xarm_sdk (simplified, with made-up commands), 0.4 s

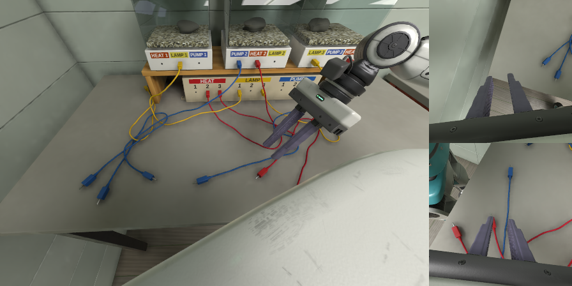R 282 -279 95, 8 51 -86, 99 -15 0, 30. L 416 379 216, 38 0 -93, 0 -100 0, 30. Base. Head -27 51. Camera 138 -35 415, 56 -29 -78, -45 -89 0
right.set_servo_cartesian([281.7, -279.2, 95.3, -179.9, -31.1, 81.3])
right.set_gripper_position(201)
left.set_servo_cartesian([415.7, 379.5, 215.6, -179.9, -22.2, -0.1])
left.set_gripper_position(202)
base.move(0.0, 0.0, 0.0)
head.move(-27.0, 51.1)

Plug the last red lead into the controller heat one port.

right.set_servo_cartesian([270.0, -269.0, 63.7, -180.1, -32.7, 97.9])
left.set_servo_cartesian([415.9, 379.5, 215.5, -179.9, -22.2, -0.1])
base.move(0.1, 0.0, 0.0)
